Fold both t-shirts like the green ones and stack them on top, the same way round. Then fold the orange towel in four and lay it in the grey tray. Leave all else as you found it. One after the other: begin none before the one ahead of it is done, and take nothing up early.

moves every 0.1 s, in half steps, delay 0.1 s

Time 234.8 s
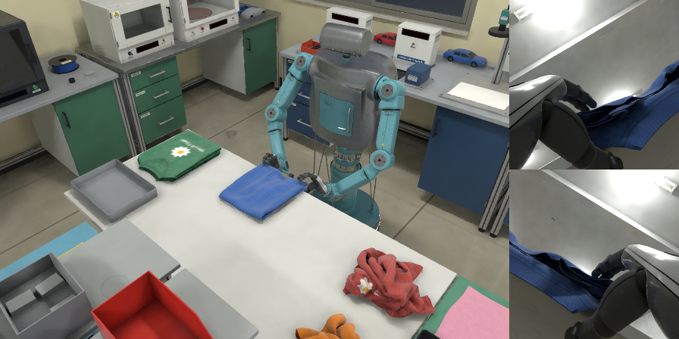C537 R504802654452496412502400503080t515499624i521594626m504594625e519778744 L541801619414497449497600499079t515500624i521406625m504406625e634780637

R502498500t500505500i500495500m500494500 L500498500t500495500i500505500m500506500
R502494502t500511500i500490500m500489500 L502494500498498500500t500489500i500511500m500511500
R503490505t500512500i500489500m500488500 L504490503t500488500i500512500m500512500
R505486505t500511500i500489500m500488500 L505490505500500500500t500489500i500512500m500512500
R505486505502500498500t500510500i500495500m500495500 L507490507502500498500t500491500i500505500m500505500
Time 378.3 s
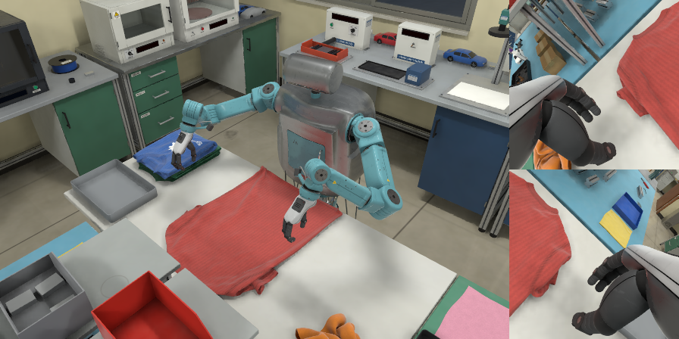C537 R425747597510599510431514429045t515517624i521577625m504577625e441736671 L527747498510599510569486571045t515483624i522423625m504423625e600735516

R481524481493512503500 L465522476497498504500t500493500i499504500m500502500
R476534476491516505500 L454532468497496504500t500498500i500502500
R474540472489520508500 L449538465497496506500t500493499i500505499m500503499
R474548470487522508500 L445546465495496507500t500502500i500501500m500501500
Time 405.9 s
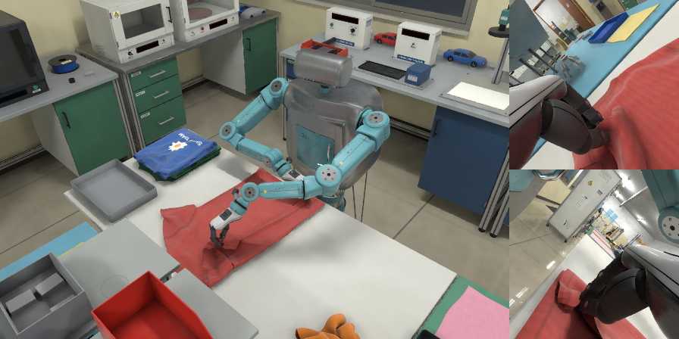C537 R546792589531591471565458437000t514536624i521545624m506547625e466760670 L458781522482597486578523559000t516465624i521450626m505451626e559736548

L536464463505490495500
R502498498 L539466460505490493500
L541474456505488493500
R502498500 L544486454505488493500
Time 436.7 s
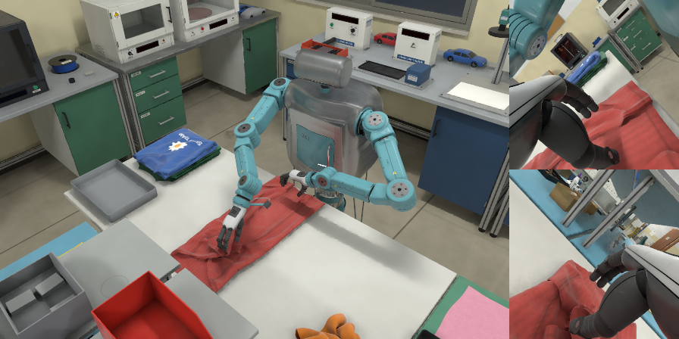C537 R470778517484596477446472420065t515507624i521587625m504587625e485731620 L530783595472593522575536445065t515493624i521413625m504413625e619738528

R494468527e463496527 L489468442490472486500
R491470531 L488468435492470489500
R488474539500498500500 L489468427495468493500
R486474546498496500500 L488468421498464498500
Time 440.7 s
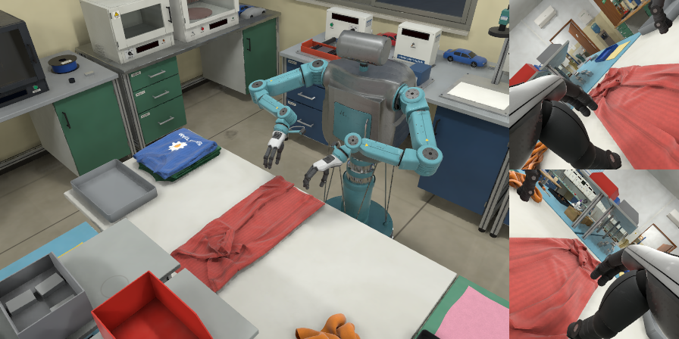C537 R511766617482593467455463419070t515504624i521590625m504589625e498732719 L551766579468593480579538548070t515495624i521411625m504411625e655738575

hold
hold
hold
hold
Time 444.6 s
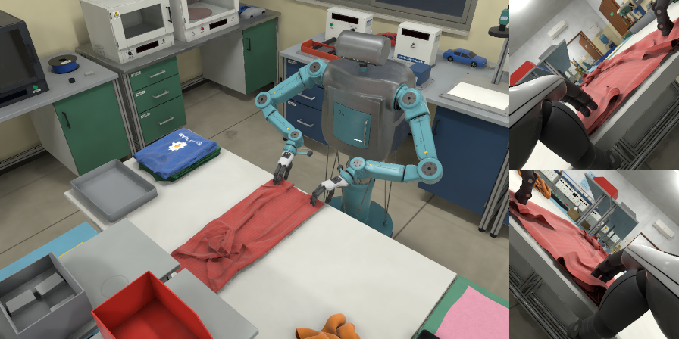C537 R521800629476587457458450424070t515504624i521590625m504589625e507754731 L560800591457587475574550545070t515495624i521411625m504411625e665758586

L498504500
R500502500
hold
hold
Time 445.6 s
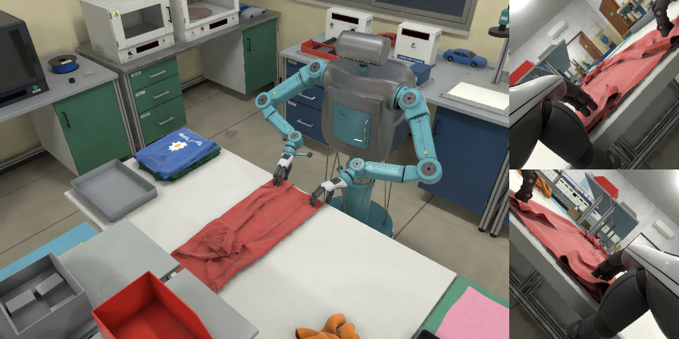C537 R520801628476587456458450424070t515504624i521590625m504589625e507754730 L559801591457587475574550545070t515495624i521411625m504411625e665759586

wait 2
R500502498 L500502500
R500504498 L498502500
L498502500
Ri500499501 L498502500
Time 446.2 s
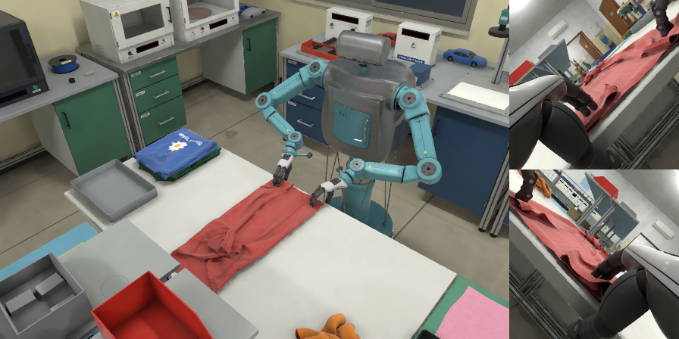C537 R520802628476587456458450424070t515504624i521590625m504590625e507755730 L559802591457587474574550545070t515495624i521411625m504410625e665759586

R498504500
Rm500500501 Li501499501m500501500
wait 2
Ri500499500m500499500
R502504502 L502504500
R503504505 L503504505i500501500m501501500
R509506508m500498500 L509504509
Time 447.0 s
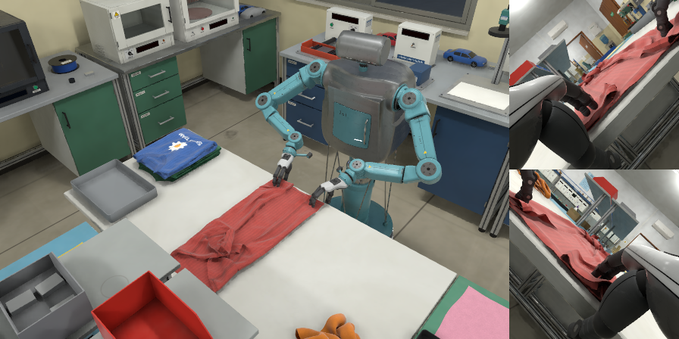C537 R520802628476586456458450424071t515504624i521590626m504591626e507755730 L559802591457587474574550545071t515496624i522410626m504410625e665759586

R512508512i500498499 L512506512
R516508515 L514508514i499502499
R516510517 L516510517
R518512517i500497500m500496500 L518512517m500503499
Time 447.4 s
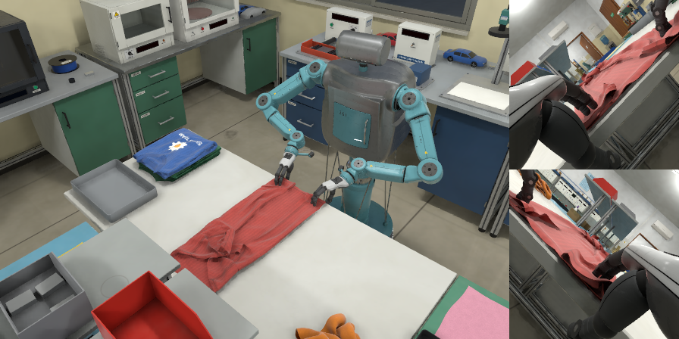C537 R523802630475586456458449425071t515504624i521590625m504592625e508756732 L561802593457586474574550545072t515496624i521409625m505409625e666760587

R518514517 L518512517500500498500i500503500m499504500
R518516517m500494500 L516512517
R516516517i500495501m500493500 L516514517i500505500m500506500
R514516514m500492500 L514516514i500505501m500507500
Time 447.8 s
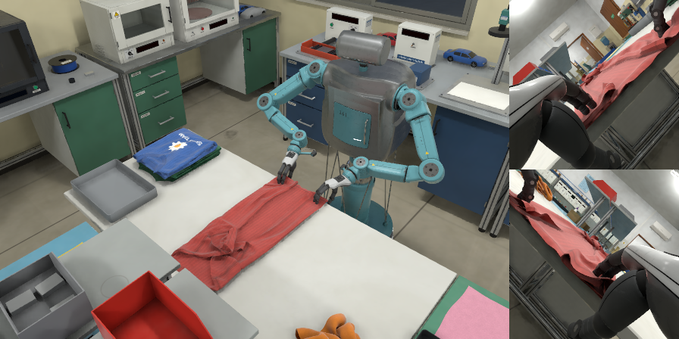C537 R526803633475586455458448425073t515504624i521592625m504593625e509757733 L564803597456586473573551544073t515496624i521408625m504407625e669761588

R510516512m500491500 L511516510i500506501m500508500
R507516509i500493501m500490500 L507516507i500507501m500509500
R505516505i500492501m500489500 Lm500510500
Ri500491501m500488500 Li501508501
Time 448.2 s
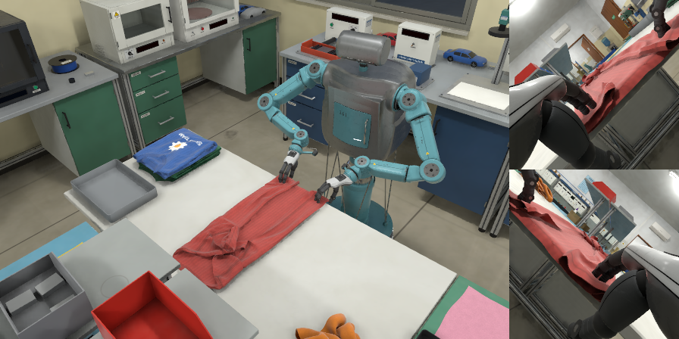C537 R527803635475585455459448425073t515504624i521592625m504594625e510758735 L566803598455585473573552544073t515496624i521408625m504407625e670762589

Rm500488499 Li501509501m501511500
Ri500491501m500487499 Lm501511500
Li500509501m501512500
Ri500491500 L504516503
Ri500491500m501488500 Li500509500m500512500
Ri500491500 Li500509500
Rm501488500
Lm500511500
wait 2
R505518509 L507516505
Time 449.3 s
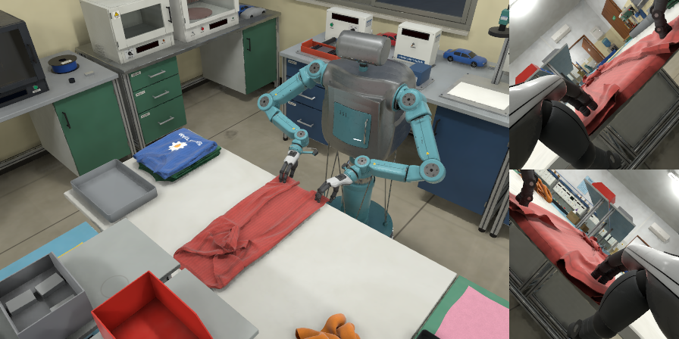C537 R527802635474585454459447426070t515504624i521589625m504590625e510758735 L566802598455585473573553544070t515496624i521411625m504410625e670762589

R508516511 L511516508
R512514514 L514514512
R514512514505500497500 L514512512
R512504514500500498500 L513504510500502498500i500506500
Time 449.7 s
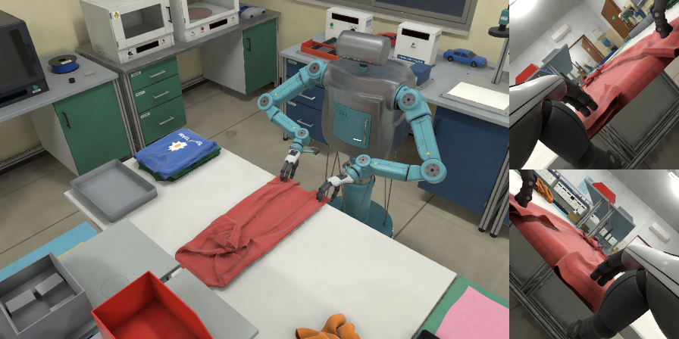C537 R529802636475585454459448425068t515504624i521587625m504588625e510758736 L567802600455585473573552544069t515496624i521413625m504412626e671762590

R509496509498498502500i500495500 L509496508499502504500i500504500
R505496505i500498500m501493499 L505496505
R502500502500500500500i500501500m501497499 L502498502500500500500i500499500m501503499
Ri500505500m500501500 Li500495500m501500499
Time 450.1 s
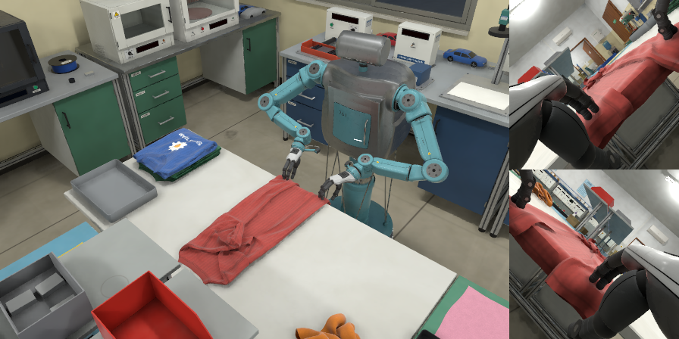C537 R530801638474584453460446426062t515504624i521583625m505580625e510759737 L569801601453584473572554543063t515496624i521417625m504419625e673762590

Ri500506500m500503500 L500502500i500494500m500497499
Rm500504501 Lm500496500
Rm500505501 Lm499494500
R500502500m499505501 L500502500m500494501
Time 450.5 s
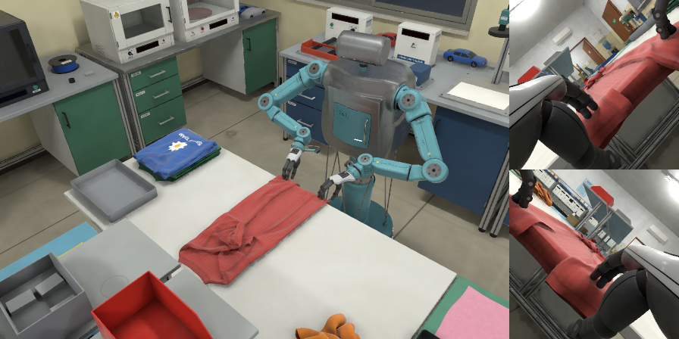C537 R530801638474584453459446426066t515505624i521588626m505584625e510759737 L569801601454584473572554543067t515496624i521411625m505416625e673762590

Rm499504500 L500504500
R500502500m499503500
Lm500499500
R500502500
hold
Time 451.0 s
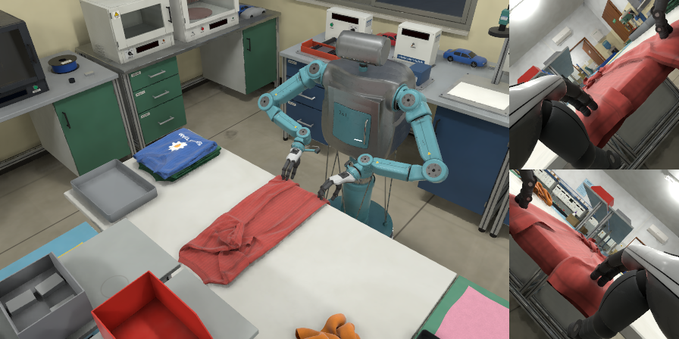C537 R530801638474584453459446426069t515505624i521589625m504589626e510759737 L569801601454584473572554543070t515496624i521411625m504411625e673762590

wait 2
R500500500493500503500t500498500i500503500m500503500 L502500500497500506500t500502500i500498500m500498500
R502500502487500508500 L502498500492500513500
R504498503482500511500i500502500 L504498503489498518500
R506498503480500511500e511514506 L503498505486498522500
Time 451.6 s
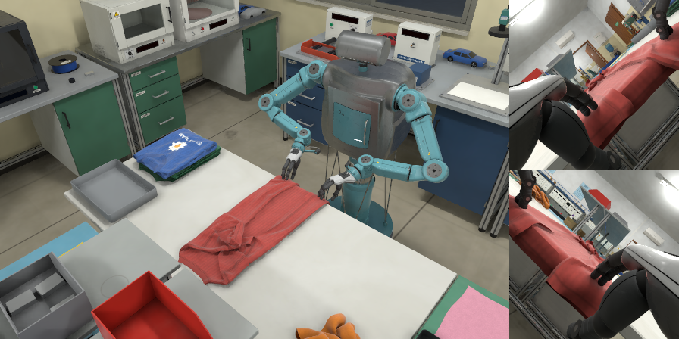C537 R530801638472581449461442429072t515503624i521591626m504591626e511760738 L569801601450581470570558542072t515497624i521410625m504409625e674763591

R503500505476500512500 L503500505486500524500
R503500505473500514500 L503500505486500524500e506514515
R505500505473500516500 L503500507484500526500
R506502503471500516500 L503502507483500530500
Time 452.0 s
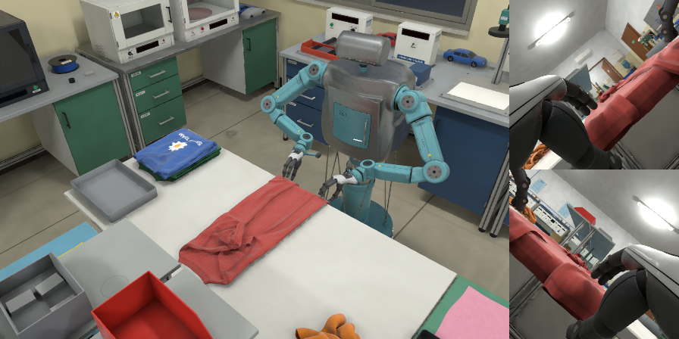C537 R531800638465568436467427440073t515503624i521591626m504592626e514763740 L569800602438569462559573535073t515497624i521409625m504409625e676766595

R506504503471500518500 L503504505483500530500
R506506503469500517500 L503506505481500529500
R506506503469500517500e521522481 L503506507481500531500
R505508505469500517500 L503506507481500531500
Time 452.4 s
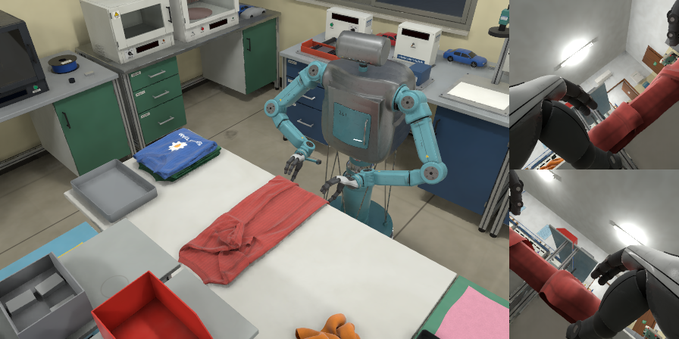C537 R532800639458548423477412458073t515503624i521591626m504592626e519768740 L569800603425548455541588525073t515497624i521409625m504409625e676771600

R506506503471500518500 L503506505483500530500
R506506501471500516500 L501506504483500528500
R499504496475500514500 L496504499486500524500
R491504491480500511500 L489502490489500518500
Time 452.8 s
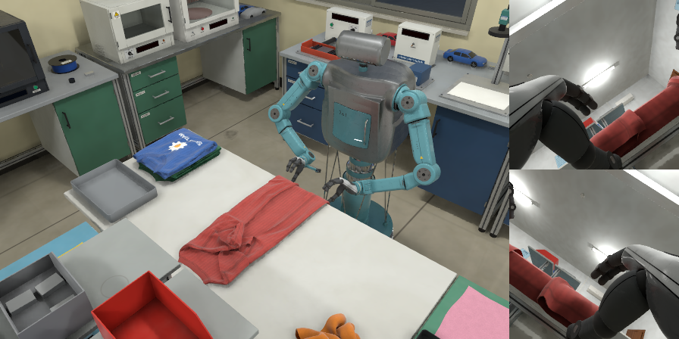C537 R533800639453524415489403479073t515503624i521591626m504592626e524773735 L570800604417524450521597512073t515497624i521409625m504409625e671775604

R481502481485502508500 L481502479492500515500
R474502476489502506500 L476504472492498511500
R473502477489500506500 L478502474492498511500
R480502483489500506500 L485502481494500511500
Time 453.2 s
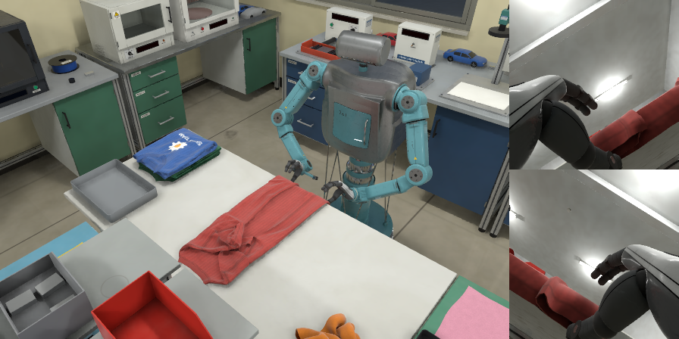C537 R529800636452510413495400491073t515503624i521591626m504592626e527775729 L566800600415510449509599505073t515497624i521409625m504409625e663777606

L491500491497500508500
R496500497
R500500500500500500500
hold
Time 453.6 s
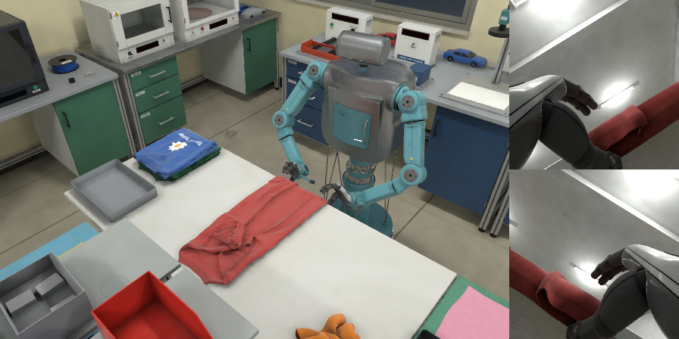C537 R527800633452504413498400496073t515503624i521591626m504592626e528776725 L564800597414503448503600502073t515497624i521409625m504409625e659778607

hold
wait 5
R502502502t500495500i500504500m500504500 L502504502498500500500t500505500i500495500m500495500
R503506505 L503508505
R503510505498500500500i500504500 L503510505
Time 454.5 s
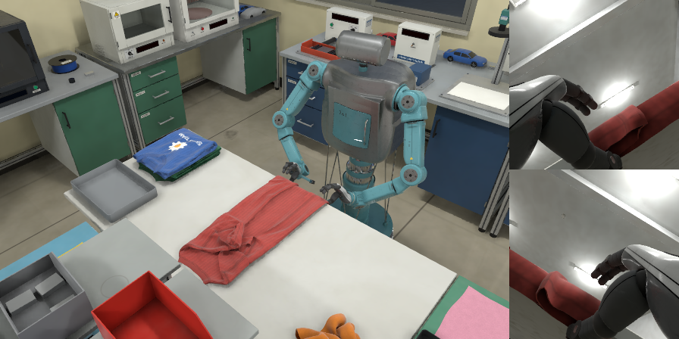C537 R527801633452504413498400496075t515502624i521592626m504592626e528776725 L564800598415504448503600502075t515498624i521408625m504408625e659778607

R500510502 L502510502
R497506495498500502500 L497506495500500502500
R491502492498500502500 L493502493497502504500
R489498492495500503500 L491498491497500506500
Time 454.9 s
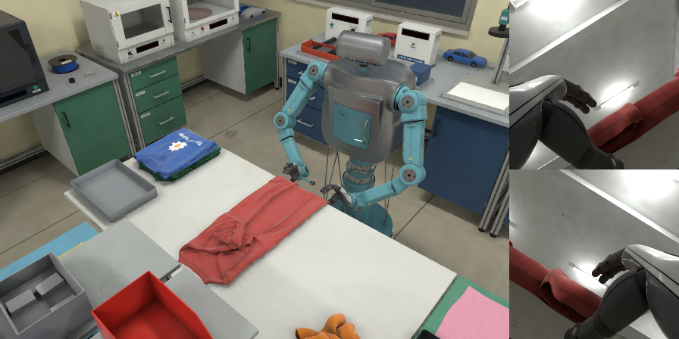C537 R527802634452503412499400498083t515498624i521596626m504595626e530777724 L564802598414503448503600501083t515502624i521404625m504404625e658779608

R493494493493500505500 L493496493497500508500
R497490495493500503500 L497490495497500508500
R498488500496502501500 L500488498497500504500
L500492500498500502500
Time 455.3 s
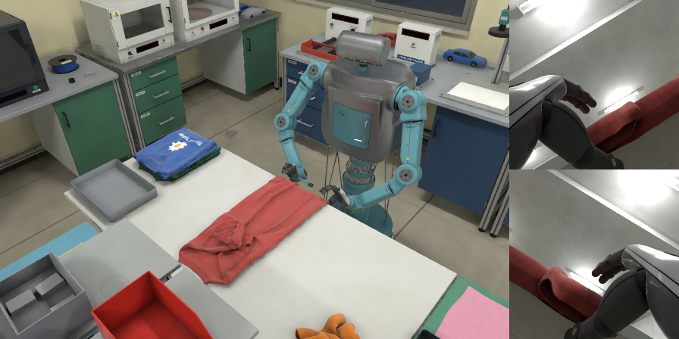C537 R526801632452498412501400502083t515498624i521596626m504595626e530777722 L563801596414497449498600499083t515502624i521404625m504404625e655779609

L500496500
hold
hold
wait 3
R502496502498498502500t500502500i500499500m500498500 L502498500t500496500i500502500m500502500
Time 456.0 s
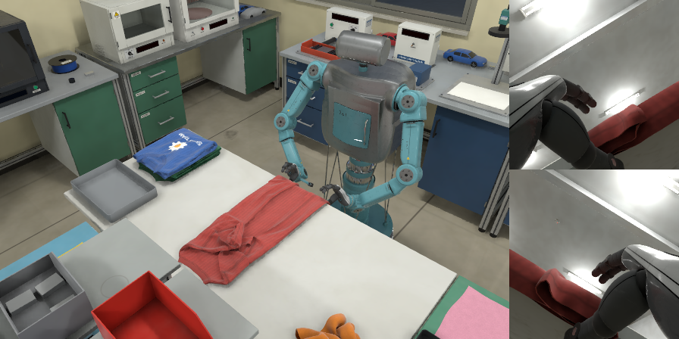C537 R526800632451497413501400503083t515498624i521596626m504595626e530777722 L563800596414496449497600498083t515502624i521404625m504404625e655779608

R504492503t500505500i500496500m500495500 L504494503t500494500i500505500m500505500
R505490505t500505500 L505492505t500494500
R507492507t500505500i500496500m500495500 L507492507502498500500t500494500i500505500m500505500
R509492508502500498500t500505500i500496500m500495500 L507492507502500498500t500494500i500505500m500505500
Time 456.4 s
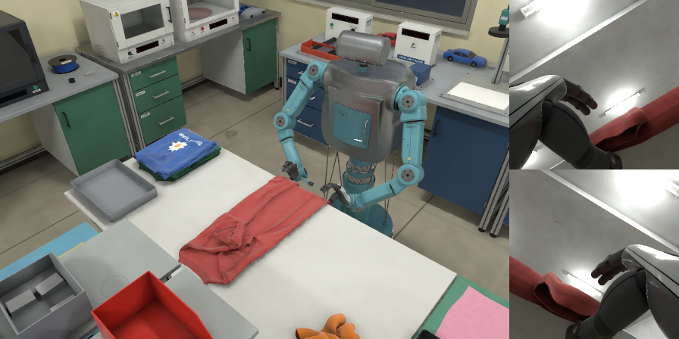C537 R526798633452496412502400504074t515502624i521592626m504591626e530777723 L564799597414496449497600498073t515497624i521409625m504408625e657779608

R509492508504500499500t500505500i500496500m500495500 L507492509503500496500t500494500i500505500m500505500
R507492507507500497500t500505500i500496500m500495500 L507492507503500494500t500495500i500505500m500505500
R507492507507500495500t500504500i500496500m500495500 L507492507503500494500t500495500i500505500m500505500
R505492505507500495500t500504500i500496500m500495500 L505492505505500493500t500495500i500505500m500505500
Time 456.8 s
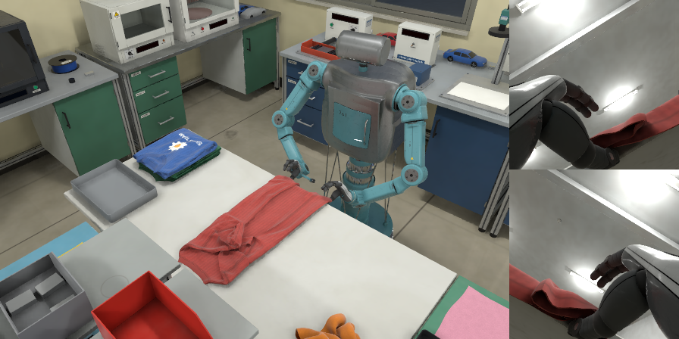C537 R528797635452500412500400500064t515508624i521588626m504585626e528776726 L565797599414500448500600500061t515491624i521415625m504414625e660778607

R504490503509500497500t500504500i500496500m500495500 L503492505505500493500t500496500i500505500m500505500
R502490500509500497500t500504500i500496500m500495500 L500490502503500492500t500496500i500505500m500505500
R498492498507500495500t500504500i500495500m500494500 L496492497503500492500t500496500i500505500m500505500e509490483
R495496495505500495500t500504500i500495500m500494500e486490500 L495494495503500492500t500496500i500505500m500505500
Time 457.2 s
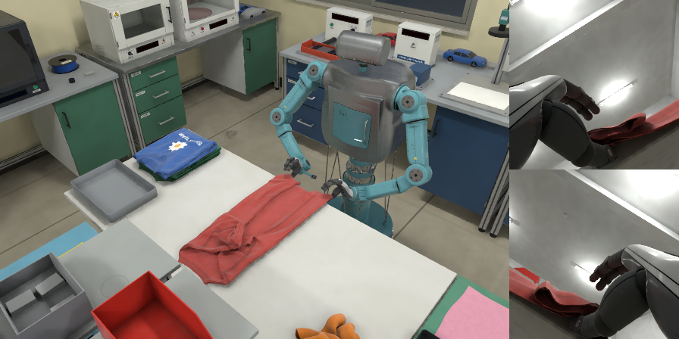C537 R529795635452507413497400494054t515512624i521583626m504579626e525774729 L566795599415507448506600503050t515486624i521421625m505420625e664777605

R493496493505500497500t500504500i500495500m500494500e488490498 L495496493503500494500t500496500i500505500m500505500
R495496493504500499500t500504500i500495500m500494500 L495496495503500496500t500496500i500505500m500505500
R497496495504500499500t500504500i500495500m500494500 L495496495503500496500i500505500m500505500
R496496497504500499500t500504500i500495500m500494500 L497496495503500496500t500496500i500505500m500505500
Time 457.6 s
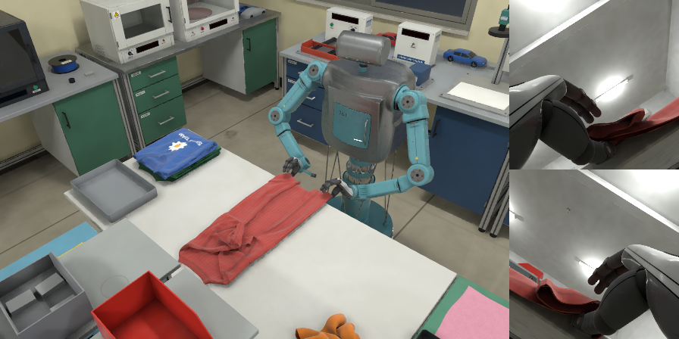C537 R528795634452511413495401490043t515516624i521577626m504572626e523773730 L565795598415511448510599506040t515481624i521427625m505426625e664775603

R498496498504500499500t500504500i500494500m500494500 L498496498503500496500i500505500m500505500
R500498498505500497500t500504500i500494500m500494500 L500498500503500496500t500496500i500505500m499505500
R498498500t500504500i500494500m500494500 L500500500503500496500t500496500i500505500m499505500
R500498500504500499500t500505500i500494500m500494500 L500500500503500496500t500496500i500505500m500505500
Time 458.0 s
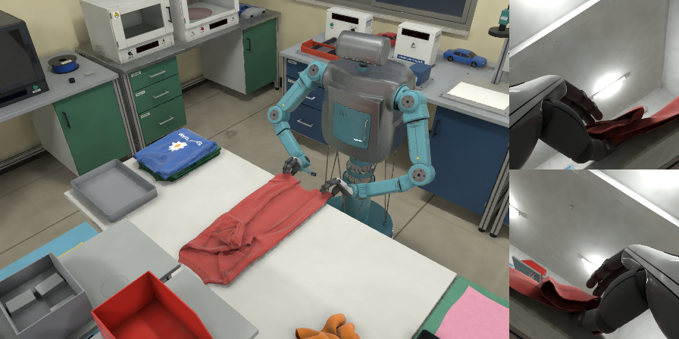C537 R527794633452515413493401487031t515521624i521570626m504565626e522772730 L564794598416515449513599508030t515478624i521433625m504432625e665775602

R500498500504498499500t500505500i500494500m500494500 L500498500503500496500t500496500i500505500m500505500
R500500500505498497500t500505500i500494500m500494500 L500498500503500496500t500496500i500505500m500505500
Rt500505500i500494500m500494500 L500500500503500496500t500496500i500506500m500505500
R500502502504500499500t500505500i500494500m500494500 L500502500503500496500t500496500i500506500m500505500
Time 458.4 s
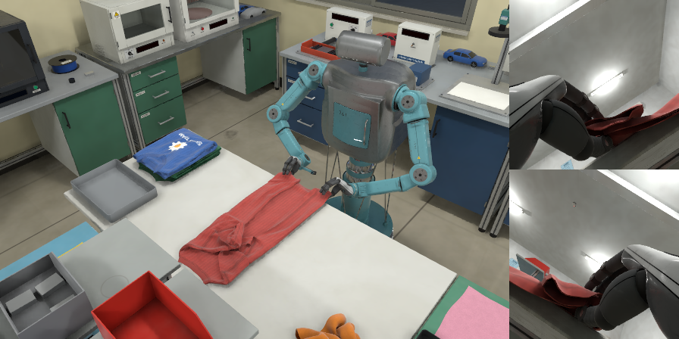C537 R527794633453518414491402484019t515526625i521563626m504557626e521771732 L564794598416518449515598510020t516473624i521439626m504438625e666774601

R500502502504500499500t500506500i500494500m500494500 L500502500503500496500t500495500i500506500m500505500
R500502500505500497500t500506500i500494500m500494500 L502500500503500496500t499495500i500506500m500506500
Rt500506500i500494500m500493500 L502500500501500494500t499495500i500506500m500506500
R502500500504500499500t500506499i500493499m500495499 L500500500501500494500t500495500i500506499m500506500
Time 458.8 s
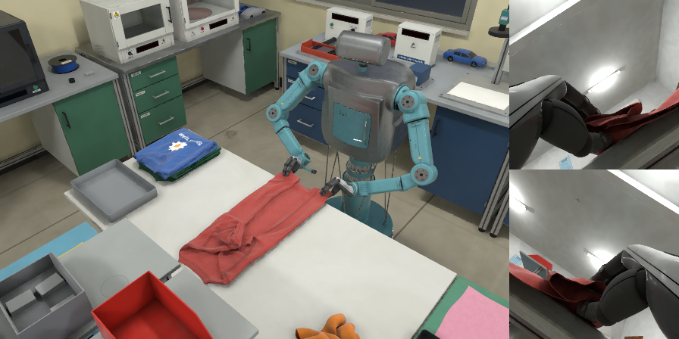C537 R527794634453521414490402481006t516532625i521556626m504551626e521770732 L564794598417521449518598511008t515468624i521446626m504445626e667774601

R500500500504500499500t500507500i500493499 L498500500503500496500t500495500i500507499m500506500
R500500500502500498500t500508499i500493498 L500500500t500495500m500506500
Rt500508498i500495498m501496498 Lt500493499m500505499
Rt502521493i499487495m501492496 Lt500491498i499505498
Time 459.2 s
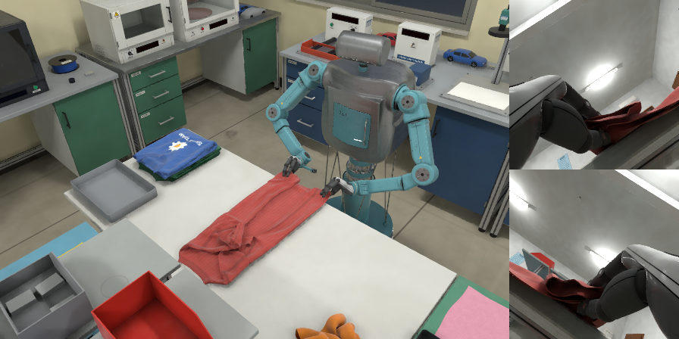C537 R527795634454524415489403479002t515533626i521551626m503549627e520770733 L564795598417524449521597513002t515467625i521450625m504450627e668773600

Rt503532486i498480491m501488493 Lt502478493i498513495m501508496
Rt504535484i497478489m501487492 Lt503468486i497520490m502512493
Lt504464484i498522489m502513492
hold
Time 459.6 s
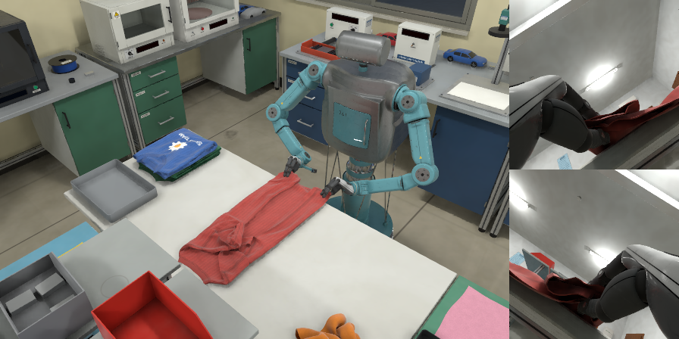C537 R527795634454524415489403479001t516534625i521550625m507549627e520770733 L564795598417524449521597512000t515465625i521451625m502451626e668773601

hold
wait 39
R496480497505502497500 L496480497503502496500
R493460495509502495500 L493460495505502493500
R489444490511502494500 L489444490506500489500
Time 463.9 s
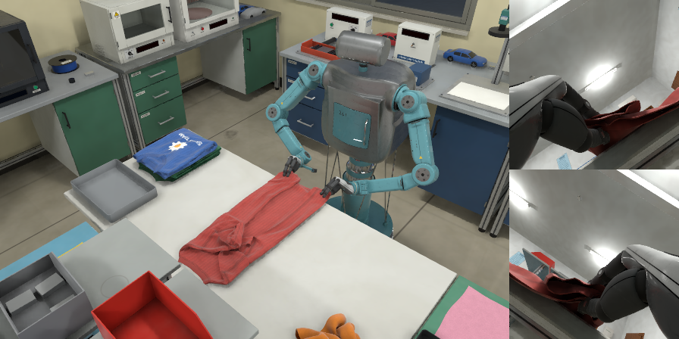C537 R527793633453525415488403478001t515534625i521550626m505549627e520770734 L564793598417525450521597513000t515465625i521451625m502451626e669773600

R486436486513500492500 L486438486508500487500
R481430479516500490500e467462507 L479430478511502483500
R476428474520500489500e464458498 L476426476511502482500
R471426469522500487500e462454494 L470424471511500480500e488462460
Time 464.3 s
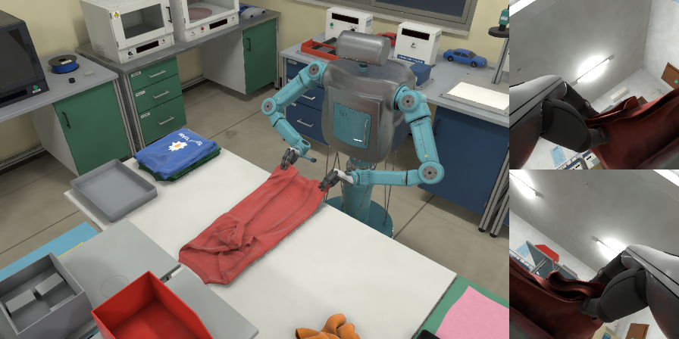C537 R524780630454536419482407469001t515534625i521550625m505549627e514763736 L561781595420536452531593519000t515465625i521451625m502451626e672767595

R465426466522500487500e464452486 L467426466512500478500e476458458
R462428461522500487500e465448476 L462430461514500476500e468452456
R460432459525500486500e464444470 L458434459516500476500e460448457
R458438457525500486500e467442464 L456440457514500476500
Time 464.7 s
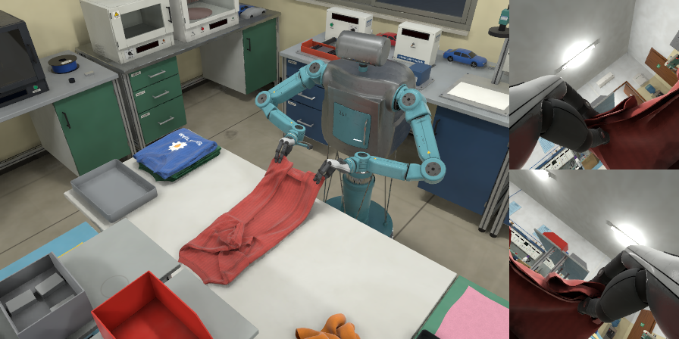C537 R517766623458553426474415454001t515534625i521550625m505549626e506753733 L554765588427553456545585527000t515465625i521451625m502451626e668758586

R457446455523500485500e472442461 L456446457514500476500
R459454455522500487500 L458454457514500478500
R460462459520500489500 L460460459513500480500
R463468464518500491500 L463468464511502483500
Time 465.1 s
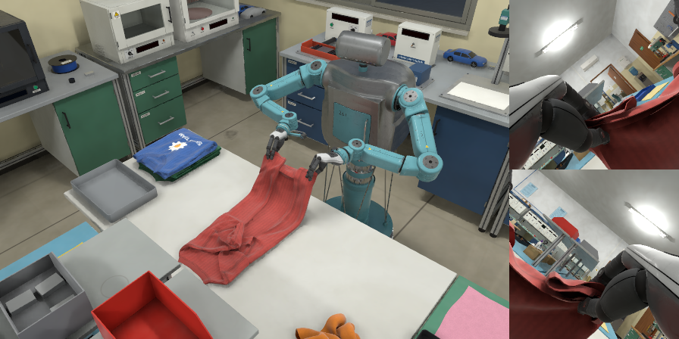C537 R508754614464569437466427440001t515533625i521550625m505549626e500741725 L545754578437568462559573535000t515465625i521451625m502452626e658746578

R469476469514500490500 L468476471508502485500
R483486481 L482486483
R495494493502500498500 L495494495
hold
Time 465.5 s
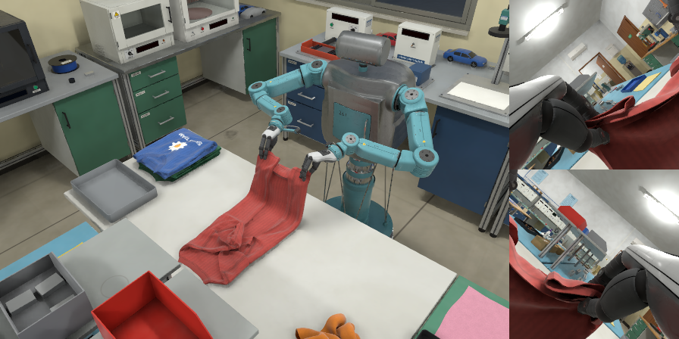C537 R502749608469576444462436433001t515533625i521550625m505549626e498734719 L539749572445577467566564539000t515465625i521451625m502452626e651739575

hold
hold
hold
B505500500
B514500500
